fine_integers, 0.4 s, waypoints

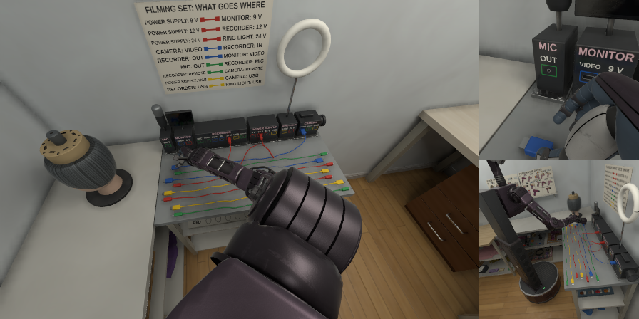R 571 -355 48, 52 39 -76, 63 -78 3, 17, tips 13 18 104, 13 60 105, 5 36 62, -8 34 55, -18 33 50. Base. Head -59 52. Camera 89 -68 697, 31 -53 -79, -86 -51 0
57088,-35494,4821,-26065,-9356,-9717,1717,1258,1836,10411,1286,6015,10504,548,3613,6180,-814,3366,5537,-1758,3311,4962,0,0,0,-10384,9083

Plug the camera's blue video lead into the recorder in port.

58123,-35194,1064,-26054,-9414,-9576,1170,1258,2236,10411,1286,5614,10504,547,3619,6196,-816,3370,5592,-1740,3317,4957,-3,-23,-1,-10374,9084
